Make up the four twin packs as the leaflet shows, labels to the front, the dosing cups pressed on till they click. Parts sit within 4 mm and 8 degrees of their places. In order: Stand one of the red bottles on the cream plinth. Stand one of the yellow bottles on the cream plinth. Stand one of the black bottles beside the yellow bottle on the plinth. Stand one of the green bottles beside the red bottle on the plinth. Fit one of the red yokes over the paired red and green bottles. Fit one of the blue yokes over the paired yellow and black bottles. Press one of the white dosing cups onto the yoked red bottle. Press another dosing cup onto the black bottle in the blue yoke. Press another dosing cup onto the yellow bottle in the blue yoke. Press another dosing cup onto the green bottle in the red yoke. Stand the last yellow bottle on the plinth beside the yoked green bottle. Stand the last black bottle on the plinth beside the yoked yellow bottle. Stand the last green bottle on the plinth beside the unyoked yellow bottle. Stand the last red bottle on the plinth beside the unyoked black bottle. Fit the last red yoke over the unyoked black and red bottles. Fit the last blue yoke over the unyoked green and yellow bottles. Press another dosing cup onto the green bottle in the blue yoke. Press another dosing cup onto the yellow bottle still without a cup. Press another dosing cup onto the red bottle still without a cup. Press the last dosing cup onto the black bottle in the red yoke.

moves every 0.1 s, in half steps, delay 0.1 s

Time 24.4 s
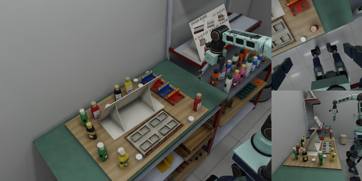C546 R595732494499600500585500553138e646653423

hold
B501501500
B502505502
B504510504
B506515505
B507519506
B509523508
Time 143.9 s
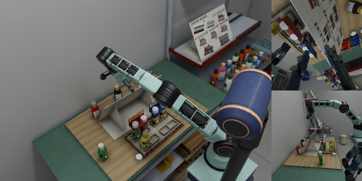C546 R480735484533592520448500586048e525685417

R447538582504428500500
R449548581506426499500e498504504
R449558576508426497500
R450566578509426499500
R454572573510432501500
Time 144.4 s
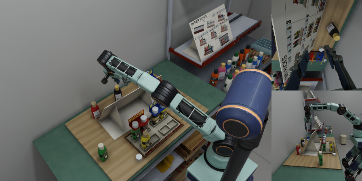C546 R466745506515591540406501534048e523690423

R458572566511438503500
R465570554509450504500
R476562545507466503500
R485550533504480502500
R490536522502490503500
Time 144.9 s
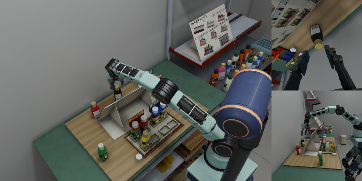C546 R456763523493587549401500485048e524692429

R496520509
hold
R499500498
R499500498500500500500
R500502500
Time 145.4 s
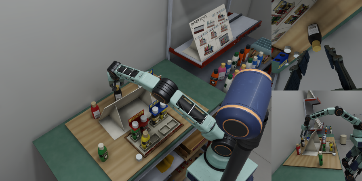C546 R455768526489587549402499480048e524693431

R498514508
R498528515
R497538521
R497536521
R496530517
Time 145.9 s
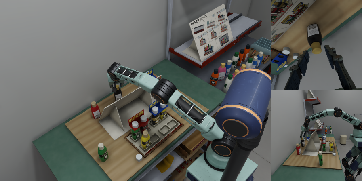C546 R454773528490587549402499480048e523697433

R496522512
R497514507
hold
hold
hold
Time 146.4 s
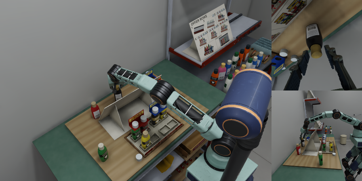C546 R454778531490587549402499480048e522701436

R500500500500500500460
R500500500500500500460
R500500500500500500460
R500500500500500500464
hold
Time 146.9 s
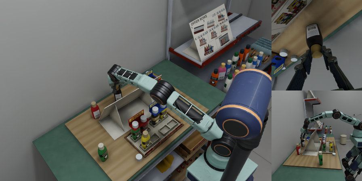C546 R454778531489587549402499480029e522701436

hold
R506488501
R509470504502504499500
R529452513506512501500e504478483
R558446521508524502500
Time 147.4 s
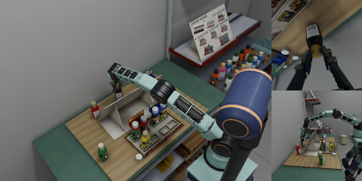C546 R455774532491586550402500482029e523700436

R586446529512534500500
R603444533513540499500
R605444529513544499500
R611442528512548497500
R612444522510548496500
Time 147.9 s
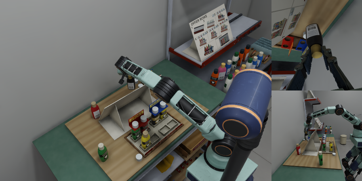C546 R480760540509580559401499517029e525691429

R615446516507550496500e501496497
R618446505507554496500
R612450492505556497500
R613458477501560497500
R614466460499564498500
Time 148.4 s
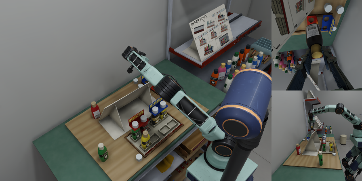C546 R511746541539577551421499561029e527688428

R605482442498566501500
R597500421497570502500e501500497
R580516406496570505500
R565528396496570505500
R554536389497570507500
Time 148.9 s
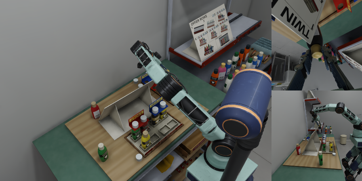C546 R537745522558579518472499596029e529686428

R542544385498570508500
R526548385498572508500e496494479
R512548389500572507500e493498481
R498548398500570507500e496496482
R491546405503568508500e498494482
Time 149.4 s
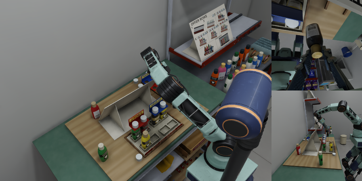C546 R545757492551584481536499593029e529683422

R485542422501558506500e497496483
R482536436500548504500e496498486
R484530456502536503500e495500489
R489526471501524502500
R493516485500514500500
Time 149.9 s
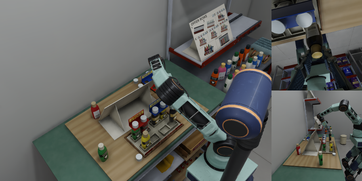C546 R542767475534587464573500568029e528681417

R497508495
hold
hold
hold
R500512500501496502500
R500526500
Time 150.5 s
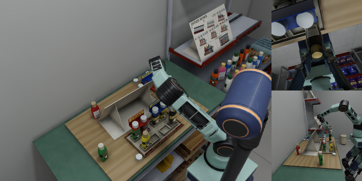C546 R541769474533587462576500565029e528682417

R500532500500496500500
R500528500
R500524500
R500520500
R500512500
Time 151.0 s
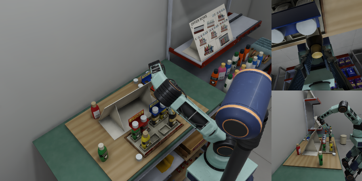C546 R541776474533587463574500567029e526684418

hold
hold
R500500500500500500514
hold
hold
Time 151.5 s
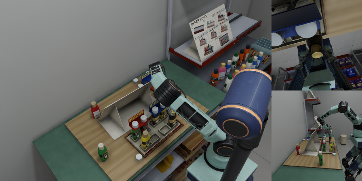C546 R541778474533587463574500567032e526685418

hold
hold
hold
R491480508
R477460512501500502505e503496501
R456456501505500504500e503490482
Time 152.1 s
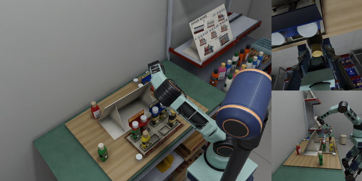C546 R540775475533587463574500567043e526684419

R433466483507500507500e503484463
R416474463511498510500e503480449
R408482454512498512500e504478439
R406490447512498512500e504484441
R406492447511500510500e503488444
